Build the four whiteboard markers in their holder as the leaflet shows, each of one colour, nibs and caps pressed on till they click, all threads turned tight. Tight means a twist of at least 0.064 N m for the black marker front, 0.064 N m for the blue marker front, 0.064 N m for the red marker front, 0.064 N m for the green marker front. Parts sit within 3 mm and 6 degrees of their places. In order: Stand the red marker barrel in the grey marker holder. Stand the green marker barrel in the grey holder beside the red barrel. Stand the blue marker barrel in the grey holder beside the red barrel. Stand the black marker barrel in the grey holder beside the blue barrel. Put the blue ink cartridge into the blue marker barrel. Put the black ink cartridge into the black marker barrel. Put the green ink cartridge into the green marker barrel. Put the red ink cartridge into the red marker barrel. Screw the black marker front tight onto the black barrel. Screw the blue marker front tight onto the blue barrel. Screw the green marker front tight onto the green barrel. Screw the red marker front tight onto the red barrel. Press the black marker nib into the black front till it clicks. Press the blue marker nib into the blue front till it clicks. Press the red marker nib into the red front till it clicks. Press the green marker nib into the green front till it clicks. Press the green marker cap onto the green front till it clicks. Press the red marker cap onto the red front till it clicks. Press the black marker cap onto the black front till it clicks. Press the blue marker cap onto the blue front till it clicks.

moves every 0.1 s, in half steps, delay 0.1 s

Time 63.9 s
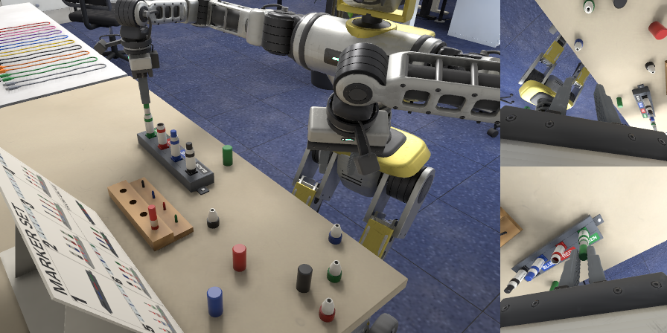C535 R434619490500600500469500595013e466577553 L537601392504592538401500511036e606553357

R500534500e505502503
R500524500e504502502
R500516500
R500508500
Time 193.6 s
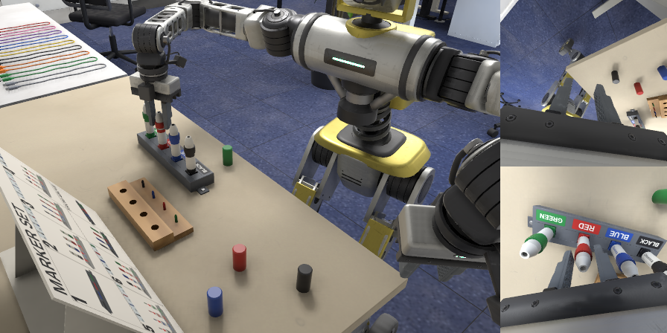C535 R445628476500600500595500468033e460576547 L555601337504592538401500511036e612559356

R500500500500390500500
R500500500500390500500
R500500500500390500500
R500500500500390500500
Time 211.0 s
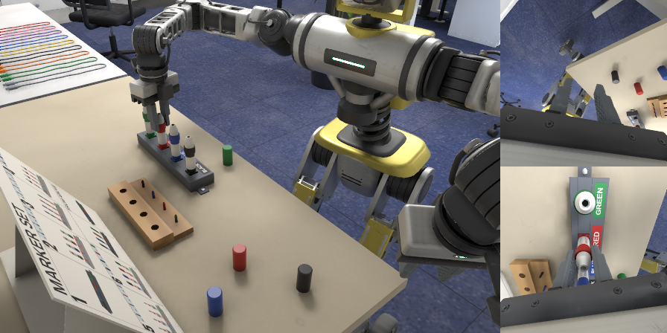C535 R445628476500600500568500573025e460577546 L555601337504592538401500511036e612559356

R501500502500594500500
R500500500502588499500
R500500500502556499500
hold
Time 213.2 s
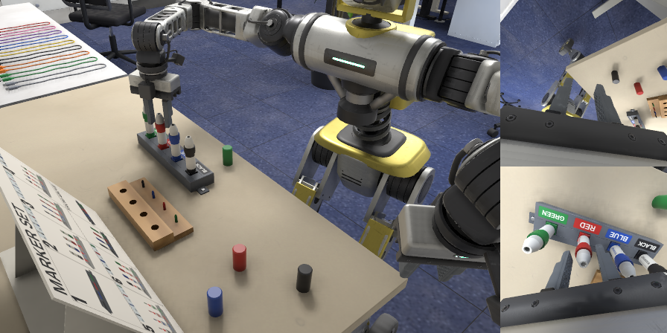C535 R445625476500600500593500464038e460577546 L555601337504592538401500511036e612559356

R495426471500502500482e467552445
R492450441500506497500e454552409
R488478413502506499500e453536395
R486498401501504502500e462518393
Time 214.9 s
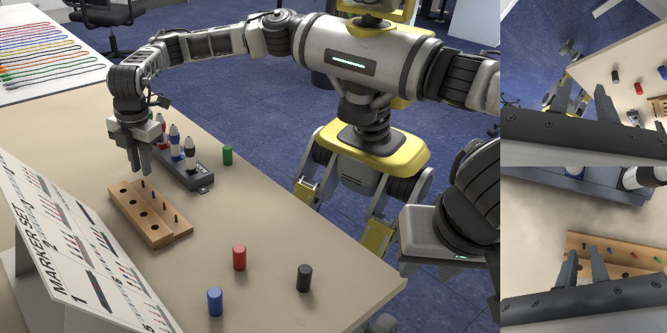C535 R440637439500600500589500455020e447591511 L555601337504592538401500511036e612559356

R500534500
R499526498
R500522500
R500516500
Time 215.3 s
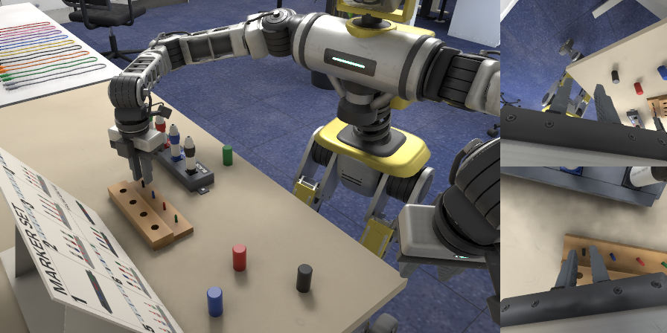C535 R440643439501600499589499454020e448594511 L555601337504592538401500511036e612559356

R500508500
hold
hold
R500500500500500500480
hold
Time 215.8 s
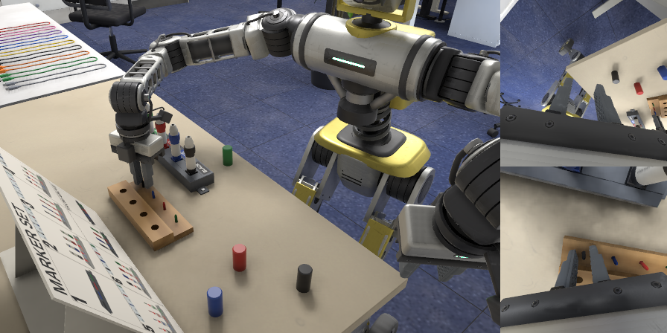C535 R440645439501600499589499454020e448594511 L555601337504592538401500511036e612559356

hold
hold
hold
hold
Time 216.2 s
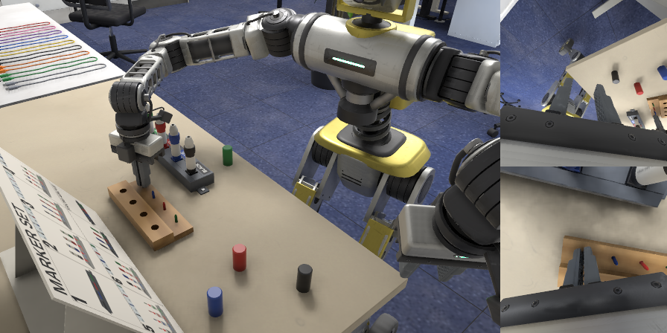C535 R440645439501600499589499454004e448594511 L555601337504592538401500511036e612559356

R500476500
R500450500
R503426500
R504410502
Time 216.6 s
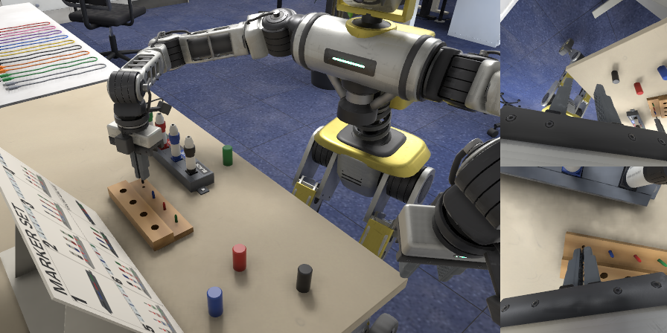C535 R440638439500600499589499454004e447593511 L555601337504592538401500511036e612559356

R512404506
R525408509e493454498
R545422515e495444507
R563438525e498448514
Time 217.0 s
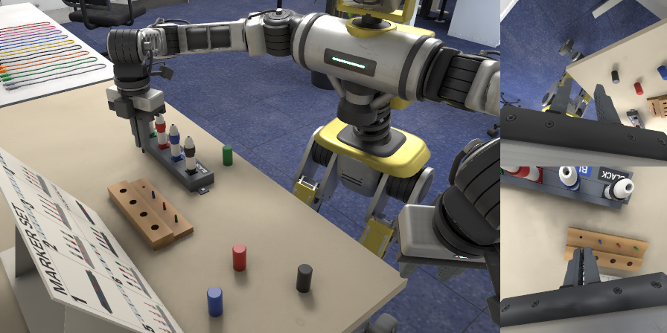C535 R443620440500600499589499454004e446585510 L555601337504592538401500511036e612559356

R579460532e502462522
R584480533502500499500e502480519
R575492528
R556500520
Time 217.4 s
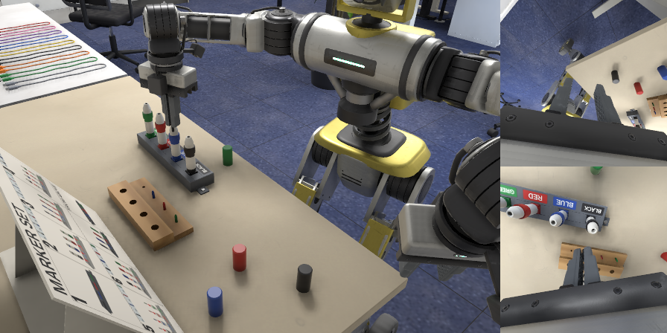C535 R461610447500600500589500455004e446576515 L555601337504592538401500511036e612559356

R529502511
hold
R503500500
hold
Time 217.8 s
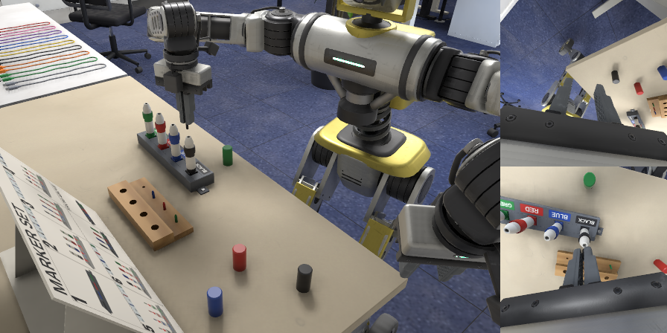C535 R466610449500600500589500454005e446576515 L555601337504592538401500511036e612559356

R500500500
R499502498
R499508498
R500516500498500501500
R500518500
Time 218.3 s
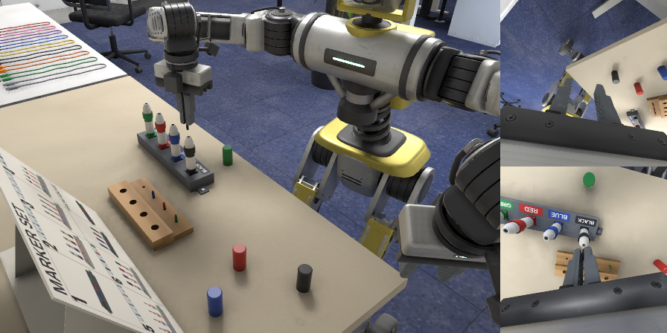C535 R467611449500600500589500454005e446577515 L555601337504592538401500511036e612559356

R500516500
R500516500
R500516500
R500516500
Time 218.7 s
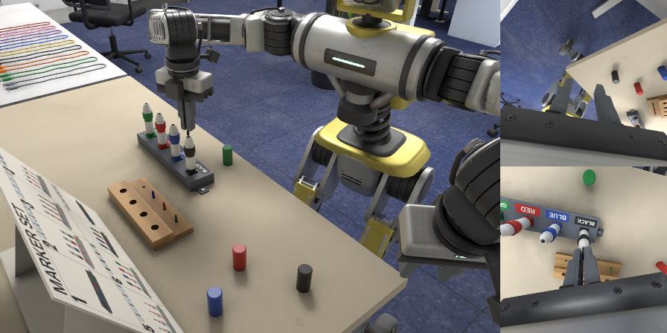C535 R467614449500600499589500455005e447578516 L555601337504592538401500511036e612559356

R500516500
R500516500
R500514500
R500512500
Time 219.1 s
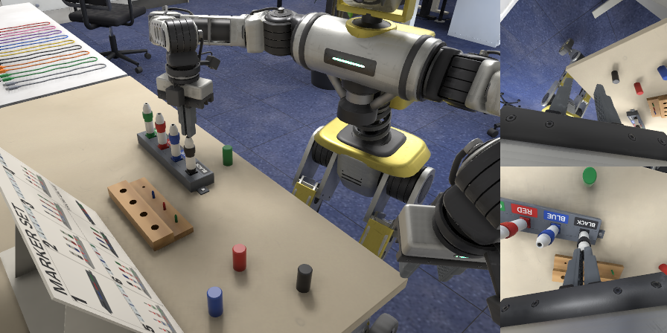C535 R467618449500600499589500454005e447579517 L555601337504592538401500511036e612559356

R500516500
hold
hold
R501502502
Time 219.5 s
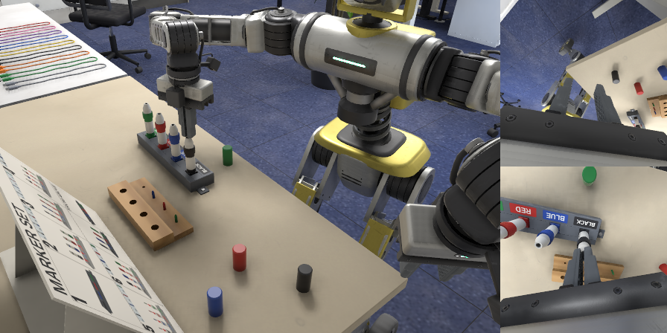C535 R467618449499600499589500454005e447579517 L555601337504593538401500511036e612559356

R501492502
R500490500
hold
hold
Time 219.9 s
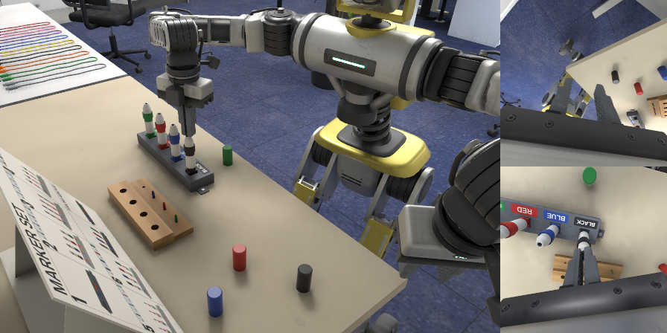C535 R467617449500600499589500454005e447579517 L555601337504592538401500511036e612559356

hold
R500504500
R500508500500500500512
hold
hold
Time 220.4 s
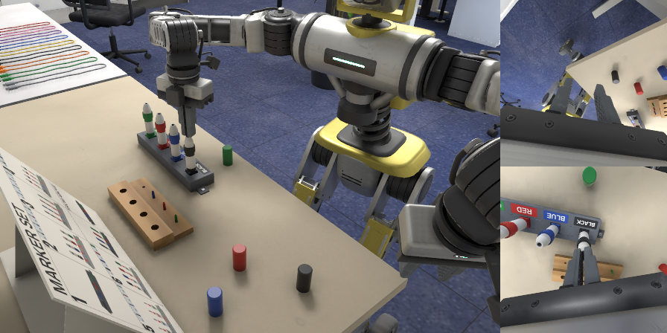C535 R467618449500600499589500454012e447579517 L555601337504592538401500511036e612559356

hold
hold
hold
R500476500
R496454495
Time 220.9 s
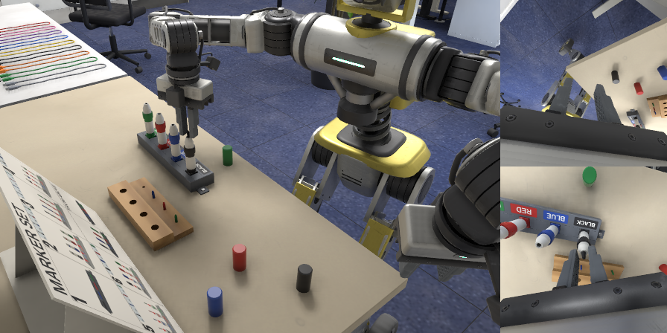C535 R467618449500600499589500454017e447579517 L555601337504592538401500511036e612559356

R475452474
R451462450500500500504e494472457 Le500500500
R438488434e494476454
R437516433
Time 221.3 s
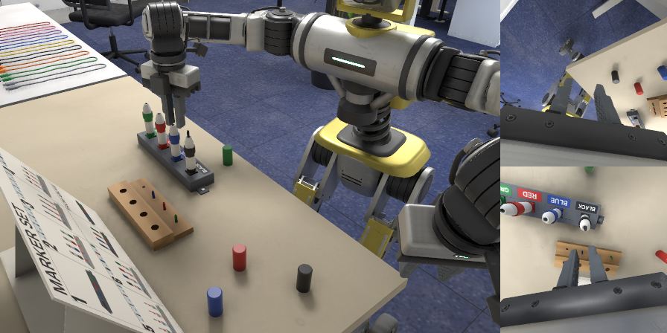C535 R459608442500600499589500454021e446575511 L555601337504592538401500511036e612559356

R444550445
R458578459500500500500
R475594474
R487598487
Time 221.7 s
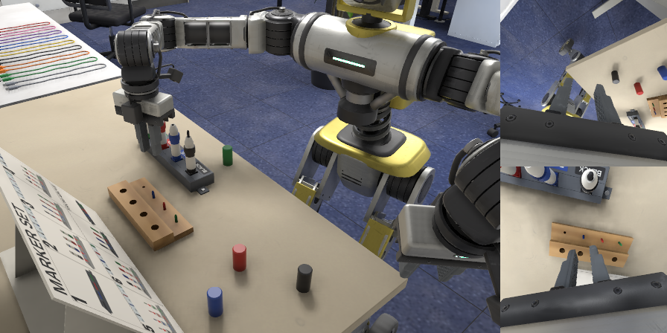C535 R449618431501600500589499454021e445577502 L555601337504593538401500511036e612559356

R495584494
R499562498
R500534500
hold
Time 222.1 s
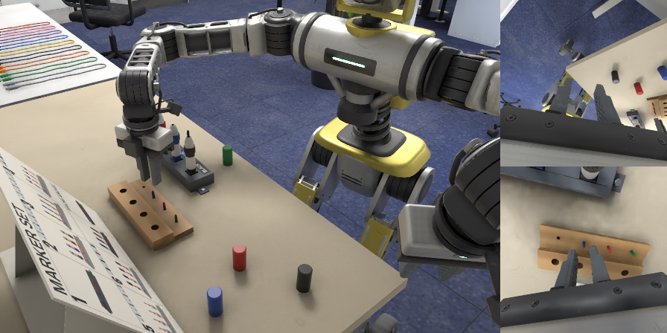C535 R447636429500600500589500454021e445584502 L555601337504592538401500511036e612559356

hold
hold
R500516500
R500530500
R500532500503498500500
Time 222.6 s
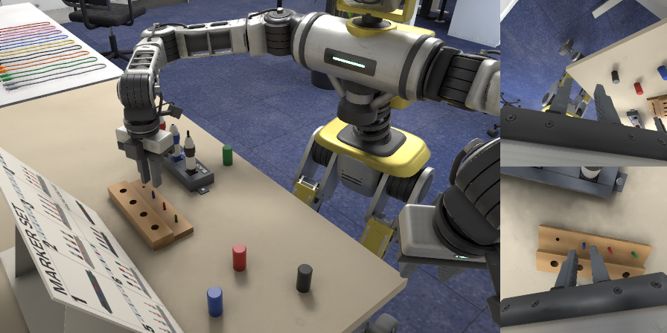C535 R447638429500600499589500454021e445585502 L555601337504592538401500511036e612559356

R502526499
R502522499500500500500
R498516501
R500510503
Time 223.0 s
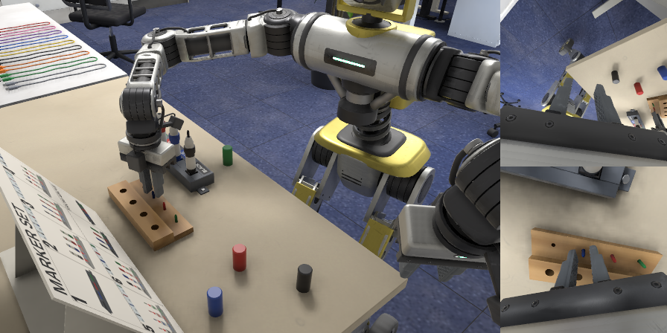C535 R448644429500600500589500455021e446588501 L555601337504592538401500511036e612559356

hold
R500500500
R500498500500500500480
hold
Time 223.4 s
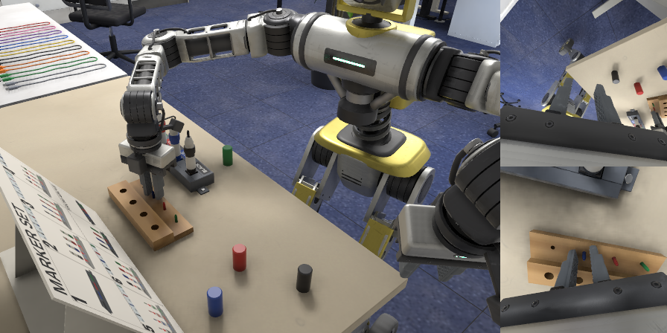C535 R448646430500600500589500455021e446588502 L555601337504592538401500511036e612559356

hold
hold
hold
hold
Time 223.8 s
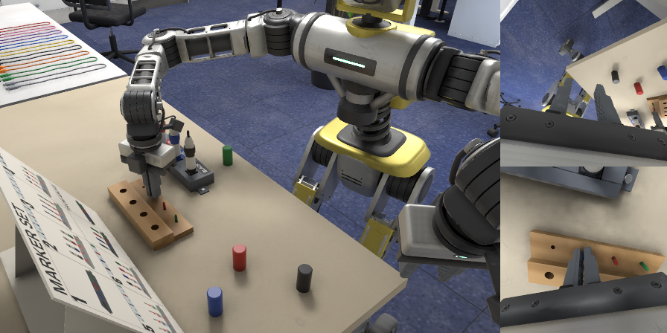C535 R448645430500600500589500455004e446588502 L555601337504592538401500511036e612559356

R500476500
R500446500
R500418503
R502402509e496458508
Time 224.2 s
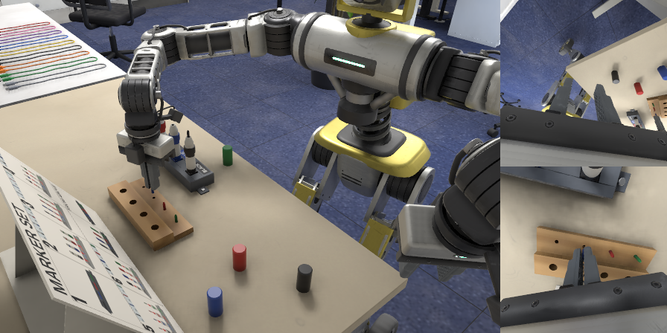C535 R448637430500600500589500455004e446586502 L555601337504592538401500511036e612559356

R506400523
R510406538
R515426562
R520446584
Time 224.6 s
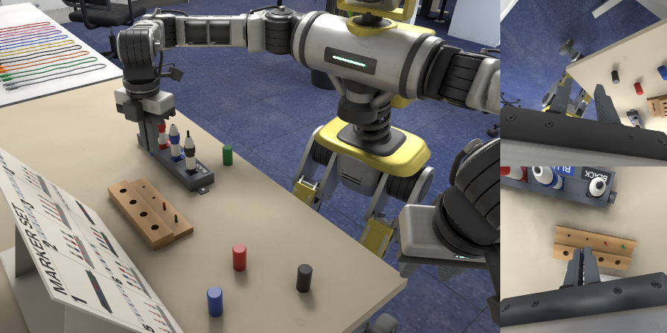C535 R449616436500600500589500455004e445577505 L555601337504592538401500511036e612559356

R522468597
R525484600
R523496584
R515500562
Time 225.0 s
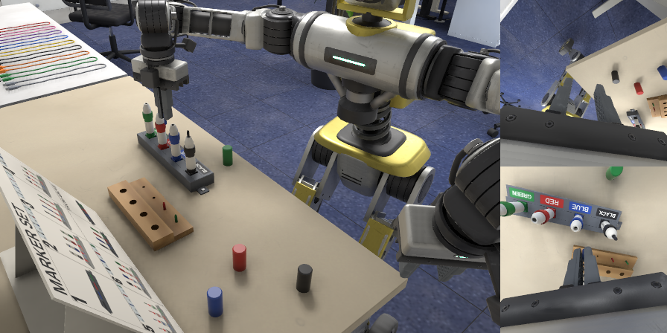C535 R454610457499600500589500455004e448575524 L555601337504592538401500511036e612559356

R509502534
hold
hold
hold
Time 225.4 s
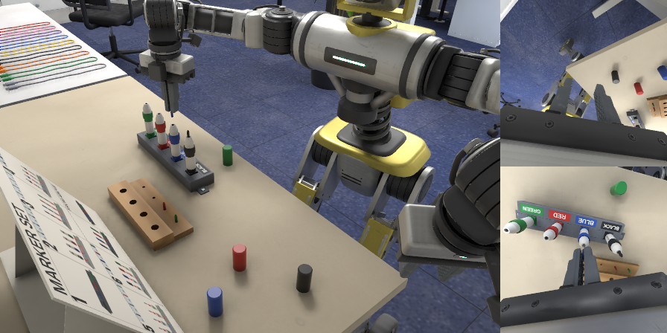C535 R456610463500600500589500455004e452575532 L555601337504592538401500511036e612559356

R500508500
R500516500
R499518498
R499516498
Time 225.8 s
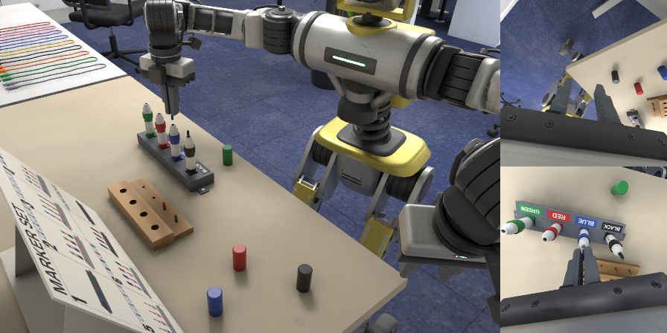C535 R456612463500600500589500455005e452575532 L555601337504592538401500511036e612559356

R500516500
R500516500498500501500
R500516500
R500516500
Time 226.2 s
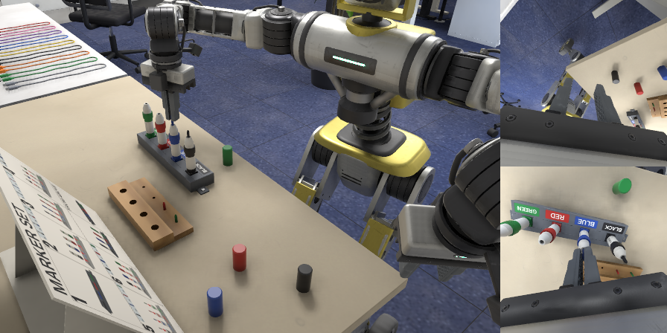C535 R456616463500600500589500455005e452576533 L555601337504592538401500511036e612559356

R500516500
R500514500
R500512500
R498516501
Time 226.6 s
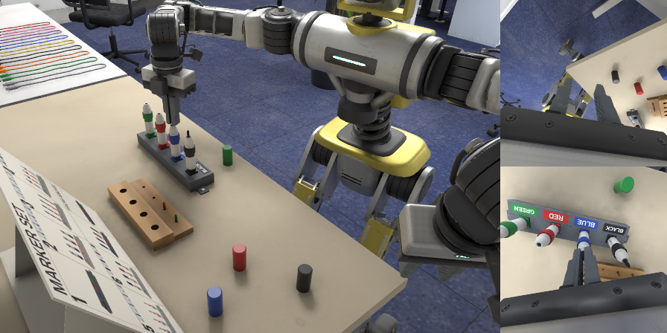C535 R456618463499600499589500455005e452576534 L555601337504592538401500511036e612559356

hold
hold
R501502502
R501492502
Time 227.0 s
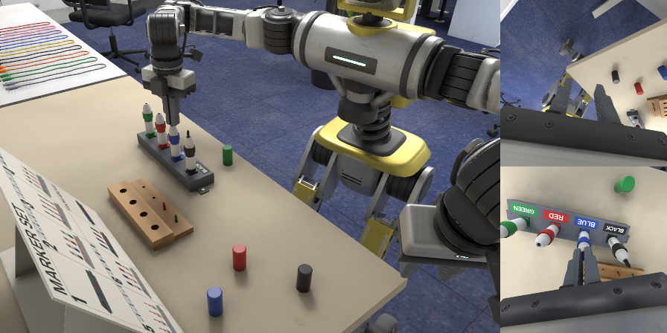C535 R456618463499600499589500455005e453576534 L555601337504592538401500511036e612559356

R500492500
R500494500
hold
hold
